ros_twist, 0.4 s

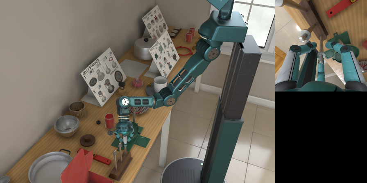R 497 259 971, -1 0 -100, 19 -98 0, 29, tips 0 -23 153, 20 12 152, -20 11 152. Base. Camera 328 1305 2144, 7 -79 -61, -100 -10 0

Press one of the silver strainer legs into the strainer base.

twist: {linear: {x: 0.000, y: 0.000, z: -0.008}, angular: {x: 0.00, y: 0.00, z: 0.00}}
gripper: {position: 0.022}
thumb: {thumb_x: 0.000, thumb_y: 0.017, thumb_z: 0.002}
index: {index_x: -0.011, index_y: -0.006, index_z: 0.000}
middle: {middle_x: 0.011, middle_y: -0.006, middle_z: 0.000}
cmd_vel: {linear: {x: 0.000, y: 0.000}, angular: {z: 0.000}}
